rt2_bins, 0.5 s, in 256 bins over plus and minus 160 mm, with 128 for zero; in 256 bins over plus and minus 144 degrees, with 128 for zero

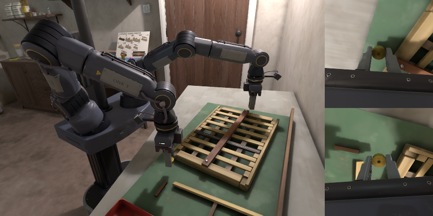R 507 -167 64, 1 0 -100, -35 94 0, 27. L 630 350 50, -1 0 -100, 33 -95 0, 27. Base. Camera 804 -559 506, -55 70 -46, 81 58 -9

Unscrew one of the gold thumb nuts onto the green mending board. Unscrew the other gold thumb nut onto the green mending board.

0 123 127 99 128 128 128 163 128 128 110 128 128 128 163 128 128 128
